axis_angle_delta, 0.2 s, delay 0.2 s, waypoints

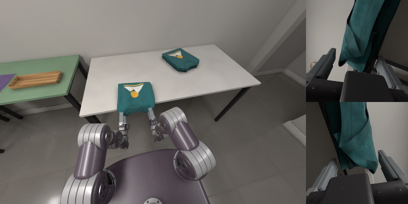R 503 -104 751, 91 11 40, -40 -4 92, 92. L 504 107 764, 90 -13 42, 41 -6 -91, 92. Base. Camera 16 -17 1499, 60 -14 -79, -23 -97 0

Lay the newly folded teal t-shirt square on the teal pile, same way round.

right position: 2.6 0.2 1.7; rotation: 0.10 -1.00 0.00 4.3
left position: 2.1 -0.3 1.2; rotation: -0.15 -0.99 0.00 4.1
